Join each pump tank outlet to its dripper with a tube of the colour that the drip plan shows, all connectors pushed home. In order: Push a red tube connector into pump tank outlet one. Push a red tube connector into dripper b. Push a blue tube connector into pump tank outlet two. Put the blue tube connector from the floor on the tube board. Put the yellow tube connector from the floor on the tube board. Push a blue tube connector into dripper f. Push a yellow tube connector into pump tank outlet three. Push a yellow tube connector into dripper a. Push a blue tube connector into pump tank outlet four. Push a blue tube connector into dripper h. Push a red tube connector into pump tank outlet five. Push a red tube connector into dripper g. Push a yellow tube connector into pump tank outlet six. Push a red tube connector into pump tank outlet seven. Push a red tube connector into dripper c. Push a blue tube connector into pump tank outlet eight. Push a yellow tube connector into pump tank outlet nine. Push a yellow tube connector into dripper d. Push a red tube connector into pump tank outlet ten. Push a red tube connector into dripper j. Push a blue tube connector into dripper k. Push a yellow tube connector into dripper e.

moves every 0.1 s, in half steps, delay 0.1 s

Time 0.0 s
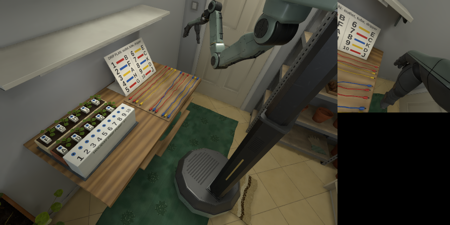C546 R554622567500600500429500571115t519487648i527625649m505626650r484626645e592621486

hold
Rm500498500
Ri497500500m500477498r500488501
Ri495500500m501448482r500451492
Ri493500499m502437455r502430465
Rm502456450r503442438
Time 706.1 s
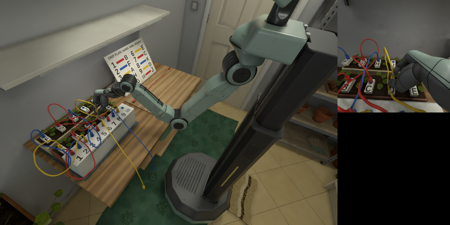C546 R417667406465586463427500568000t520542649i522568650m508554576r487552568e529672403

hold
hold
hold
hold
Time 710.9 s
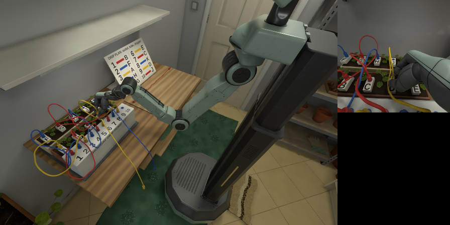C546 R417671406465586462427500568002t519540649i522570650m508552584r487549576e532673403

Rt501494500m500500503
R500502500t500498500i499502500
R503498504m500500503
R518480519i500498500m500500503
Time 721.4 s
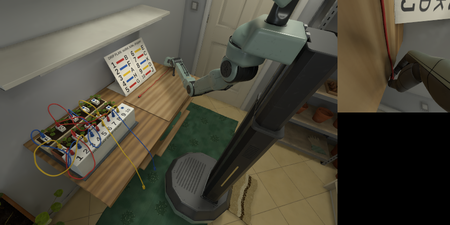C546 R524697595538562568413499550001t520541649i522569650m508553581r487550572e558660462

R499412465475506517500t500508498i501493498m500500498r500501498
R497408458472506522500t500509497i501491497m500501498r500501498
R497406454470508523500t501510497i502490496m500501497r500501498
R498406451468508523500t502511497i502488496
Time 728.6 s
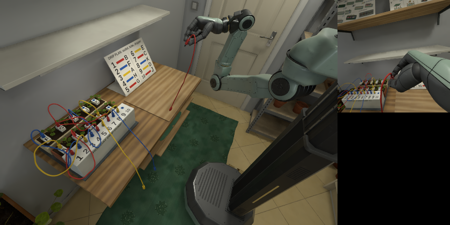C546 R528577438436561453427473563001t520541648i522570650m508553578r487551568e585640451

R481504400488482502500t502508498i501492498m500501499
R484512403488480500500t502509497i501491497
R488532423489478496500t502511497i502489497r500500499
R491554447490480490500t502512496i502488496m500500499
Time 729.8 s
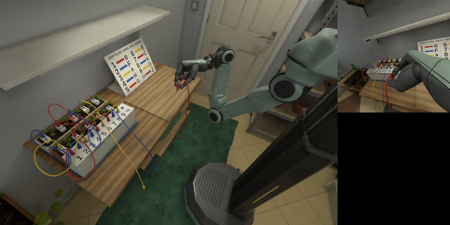C546 R522622409458563434413494549001t520542648i522569650m508554576r487551567e592673412

R464566493515518485500
R458550492511524483500
R454536493514526487500
R452526494520526490500
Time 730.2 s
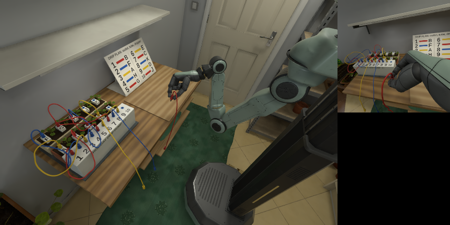C546 R514636409459574447420499560001t520542649i522569650m508554576r487551567e590676401

R443520491522526487500
R432516489520524486500
R416516491514516487500
R400520492505508487500
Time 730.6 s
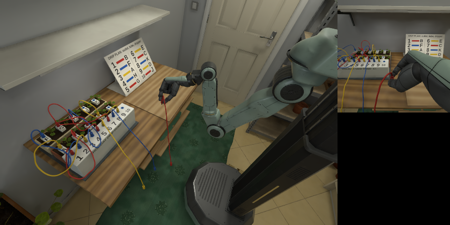C546 R501642407460585465431497573001t520542649i522569650m508554576r487551567e579674393

R395522495500504492500
R398524499
R409528506
R424532518
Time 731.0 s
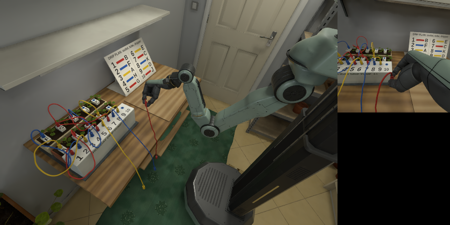C546 R479648407464587467433501574001t520542649i522569650m508554576r487551567e570669391

R450524516
R479508508
Ri502488496
R500496500t502509497i501492497
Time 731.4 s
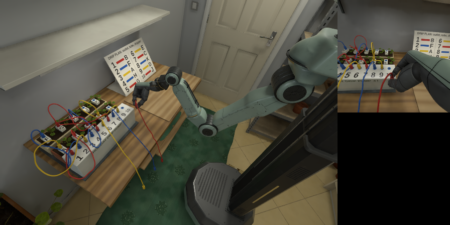C546 R470653410464587467433500574001t520542649i522569650m508554576r487551567e569668392

Rt501506498i500494498
Rm500500501r500500501
hold
R498498500i501494498
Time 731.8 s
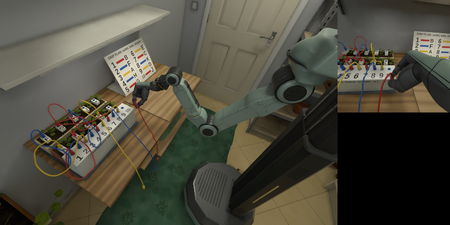C546 R470652410463587467433500574002t520541648i521569650m509554576r487551568e570668392

hold
hold
hold
hold
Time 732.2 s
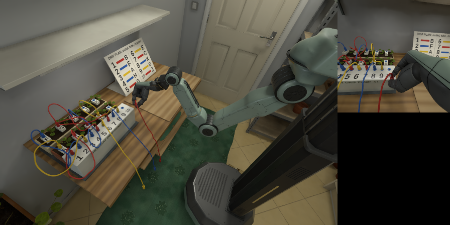C546 R470652410463587467433500574002t520541648i522569650m509554577r487551568e569668392

hold
hold
hold
hold
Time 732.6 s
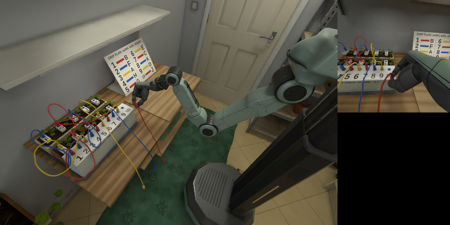C546 R470652410463587467433500574002t520541648i522569650m509554577r487551568e569668392

hold
hold
hold
hold
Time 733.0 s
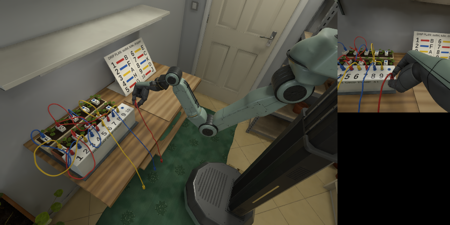C546 R470652410463587467433500574002t520541648i522569650m509554577r487551568e569668392

hold
hold
hold
hold
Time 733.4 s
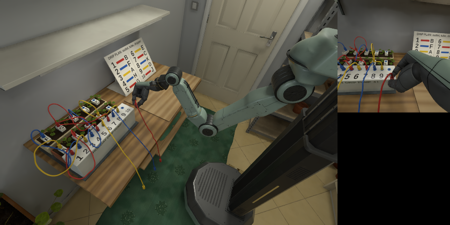C546 R470652410463587467433500574002t520541648i522569650m509554577r487551568e569668392

hold
hold
hold
hold
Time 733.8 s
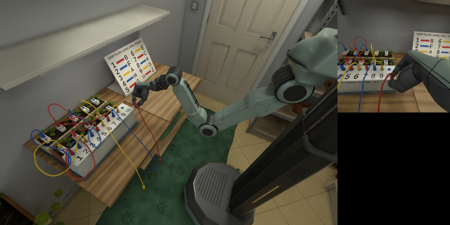C546 R470652410463587467433500574002t520541648i522569650m509554577r487551568e569668392

hold
hold
R474502512498500498500
R446504524496500499500
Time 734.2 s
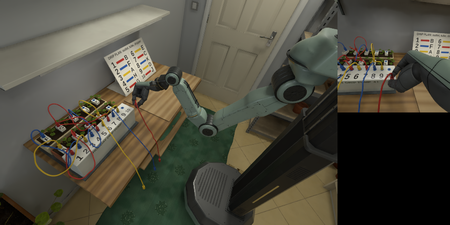C546 R469652410463587467433500574002t520541648i522569650m509554577r487551568e568667392

R435504530494500499500t501508498i501493498m500500501
R435506530494500501500t501509498i501492498
R440508527496500501500t501511497i501490497m500500499
R448514523496502501500t502512497i502489497r500500499
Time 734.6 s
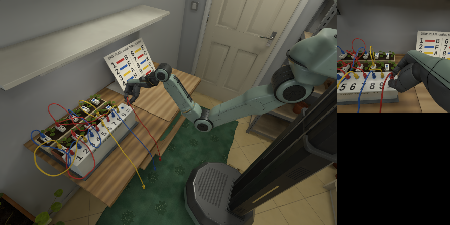C546 R455654416464586463433504574001t519541648i521570650m509554577r487551568e560660397

R464526516t502513497i502487496
R481536508t502514496i502486495
R495530503
R500516500t502510497i502490497
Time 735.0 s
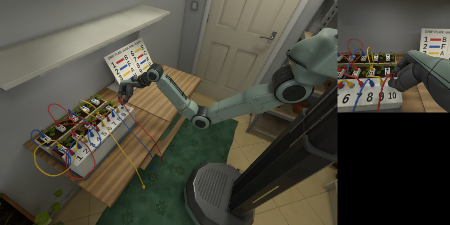C546 R448660419464585462433505574001t519542649i521569650m509554576r487551568e560660397

R502506500500500500500t502506498i501494498
Rr500500501
Rm500500501
Rt501507498i501494498
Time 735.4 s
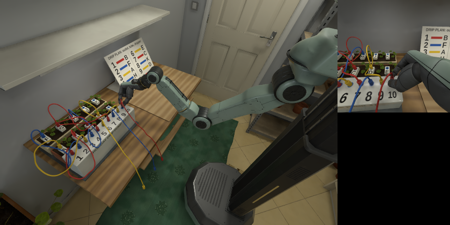C546 R448661419464585462433505574002t520541649i522569650m509554576r487551568e560660397

hold
hold
R498508500
R498514500
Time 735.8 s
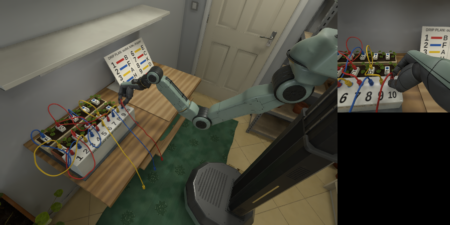C546 R448661419464585462433505574002t520541649i522569650m509554577r487551568e560661397

R500510500
hold
hold
hold
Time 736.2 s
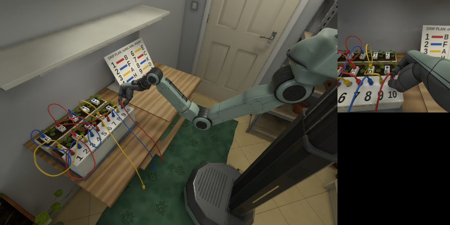C546 R448663419464585462433505574002t520541649i522569650m509554577r487551568e561661397

hold
R500502498
hold
hold
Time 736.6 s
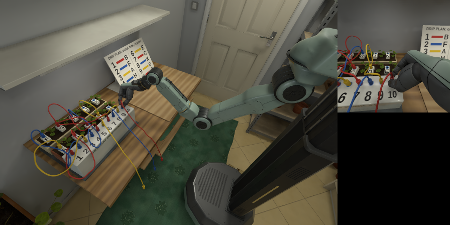C546 R448663419464585462433505574002t520541649i522569650m509554577r487551568e561661397

R500502500
hold
Rt501508498i501492498
R500504500t502512496i502489496
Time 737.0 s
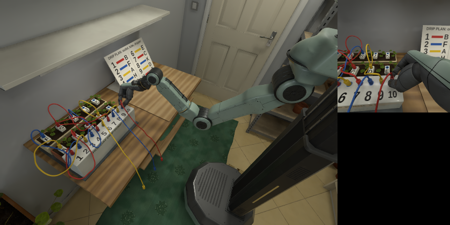C546 R448663419464585462433505574001t520541649i522569650m509554577r487551568e561661397

R500506500t502515495i502486495m500500499
R502506500t502517495i502484495r500500499
R502508500t502518494i502483493
R500510498t502519494i503481493
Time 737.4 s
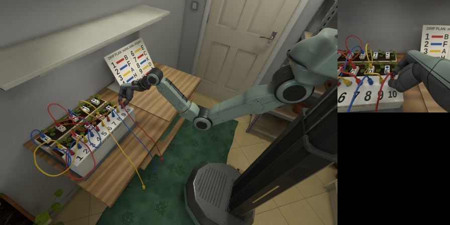C546 R448663419463585462433505574000t520542648i521569650m509554576r487551568e561661397

R500510498500500498500
hold
R500510500
hold
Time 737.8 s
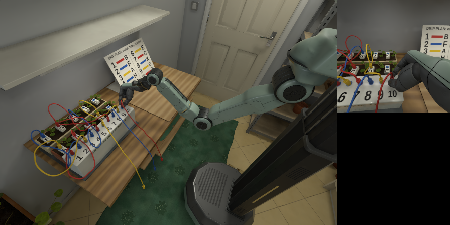C546 R448663419463585462433505574000t520542648i522569650m509554576r487551567e561661397

hold
R500512498t503523492i504477491
R500514498499500496500t505536484i507465482m500500501r500500501
R500520498t506542478i509459476
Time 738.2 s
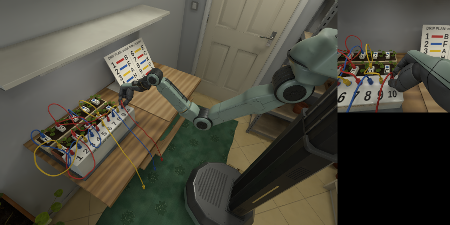C546 R448664419464585462433505574000t520542648i522569650m509554576r487551568e561661397

R502530498499500496500t506543478i509458476m499500500
R502540498497500495500r500500499
R504552497498500492500m500500499
R504552497
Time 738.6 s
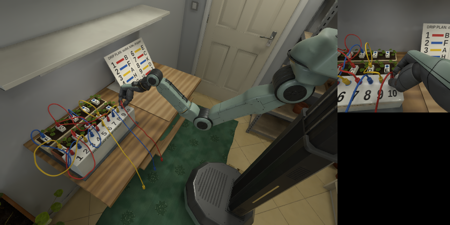C546 R448665419464585461433506574000t521544648i522569650m508554577r487551568e561662397

R502538498
R500524498499500496500
R498508498500500498500
R498504498500500500500
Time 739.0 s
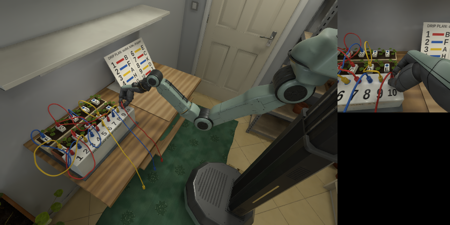C546 R448666419464585461433506574000t521543648i522569650m508554576r487551567e562662397

hold
hold
R498500500t504537482i507462480
R498496500t504534485i507466483
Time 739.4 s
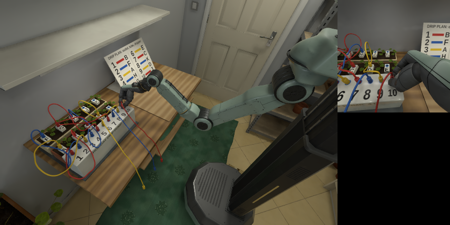C546 R448666419464585461433505574000t520543648i522569650m508554576r487551567e562662397

R498494500t504531487i506468485
Rt503527489i505473488m500500499
Rt503523492i504477491
Rt503525491i504475490
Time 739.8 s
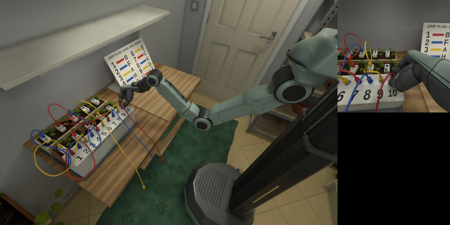C546 R448665419464585461433506574000t520543648i522569650m508554575r487551567e561662397

R500496500t503520493i504480492
R502498500t501507498i498493497
R503502504t502498500i491506501
hold
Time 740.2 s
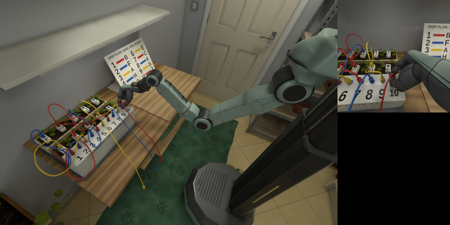C546 R447665417464585461433505574000t519544648i525566649m508554575r487551567e561662396

Rt501497501i498504501
R506504507t500498500i499502500
R502502502t500497500i499503499
Rt500494500i498506499m500499504r500499503
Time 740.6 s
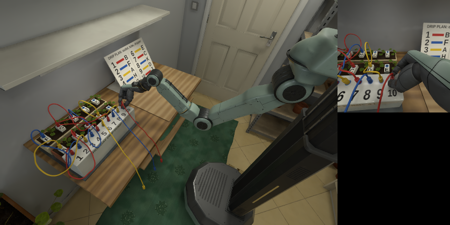C546 R448665419464585461433506574004t520540648i522572650m508554575r487551567e562662397

Ri498507499m500499505r500499506
Rt500497500i499504500m500499509r500499506
R505498503i500501501m500500506r500499507
R522478516i500499501r500499506
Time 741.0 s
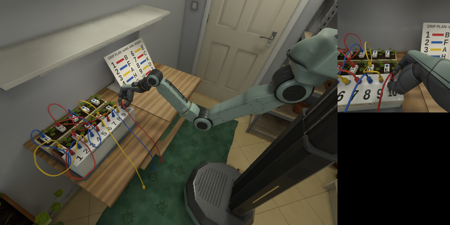C546 R449665419464585461433506574011t520535648i521578650m508552584r487550575e562662397

R541456530t500497500i500502500m499500503r500499505
R555438527500504500500
R566432511500508498500t500498500m500500503
R578454480501516494500m500500503
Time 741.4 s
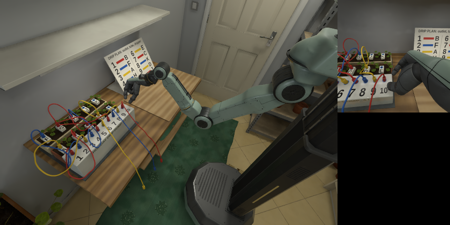C546 R460653424463585463436505576014t519533648i521580650m508552587r487549579e563662400

R588480451502524491500i499500500
R591496438502528489500
R591500436500528492500m500500501
R593502436502524498500
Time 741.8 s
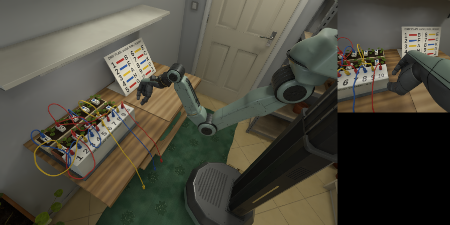C546 R480650412460587472453507588014t520533648i520580650m508552589r487549579e570669390

R595502435502524502500
R595502435507524507500
R591502436512524510500
R584502440512524510500
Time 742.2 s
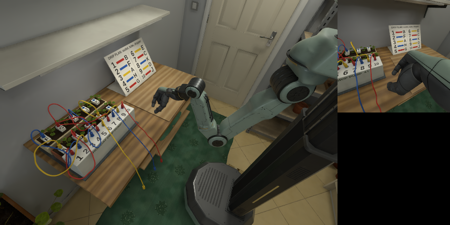C546 R500650399451586485470499595014t520533648i520580650m508552589r487549579e585678377

R575502448513522505500
R564504454515520503500
R556506456517520503500
R556508456519520504500
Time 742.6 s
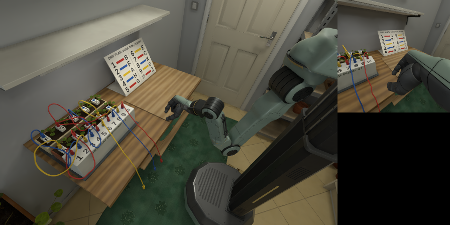C546 R515651389446584504487486598014t520533648i520580650m508552589r487549579e598682369

R560514455518516507500
R564522454516514509500
R566536456510508510500
R566554456502500512500
